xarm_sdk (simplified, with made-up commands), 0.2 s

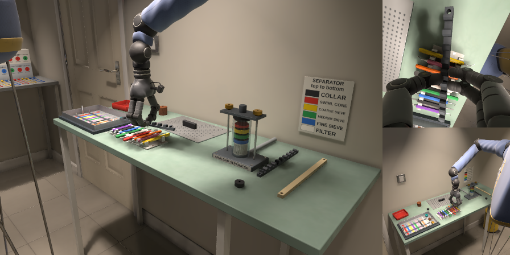R 534 -346 928, 2 -1 -100, -93 38 -2, 7, tips 0 -17 159, 15 12 159, -15 12 159. Base. Camera -481 -652 1267, 94 12 -32, 13 -99 0
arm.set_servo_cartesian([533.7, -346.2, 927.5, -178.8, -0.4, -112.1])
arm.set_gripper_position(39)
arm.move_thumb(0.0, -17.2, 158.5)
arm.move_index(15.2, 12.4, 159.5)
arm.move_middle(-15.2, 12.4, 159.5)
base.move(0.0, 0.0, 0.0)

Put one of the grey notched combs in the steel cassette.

arm.set_servo_cartesian([577.1, -300.7, 927.9, -177.9, -0.1, -114.4])
arm.set_gripper_position(0)
arm.move_thumb(0.0, -8.8, 153.7)
arm.move_index(15.2, 6.8, 156.2)
arm.move_middle(-15.2, 6.7, 156.4)
